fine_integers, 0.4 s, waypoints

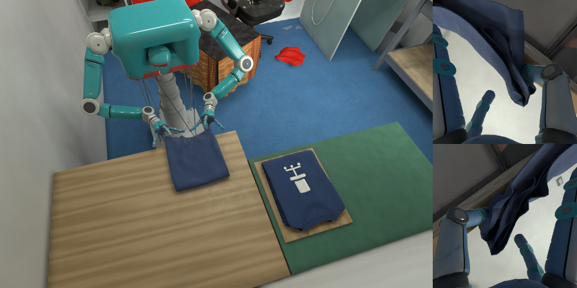R 477 -85 19, 93 36 -5, -3 22 98, 45, tips 0 -30 123, 93 0 111, 0 28 123, -96 0 108. L 490 114 20, 91 -41 -3, 5 19 -98, 46, tips 0 30 123, 92 0 113, 0 -29 123, -95 0 110. Base. Camera 1194 -86 1132, -47 17 -86, 34 94 0
47678,-8536,1859,8465,15817,12940,4459,0,-2952,12268,9307,0,11133,0,2846,12281,-9611,0,10820,48982,11395,1967,-8195,15926,-13628,4614,0,3012,12335,9159,0,11257,0,-2942,12301,-9484,0,10985,0,0,0

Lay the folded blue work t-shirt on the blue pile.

47703,-8469,2281,8571,15788,13035,4619,0,-2962,12247,9607,0,10836,0,2941,12283,-9611,0,10833,49081,11399,2426,-8346,16003,-13652,4635,0,3030,12339,9359,0,11057,0,-2999,12312,-9654,0,10822,0,0,0
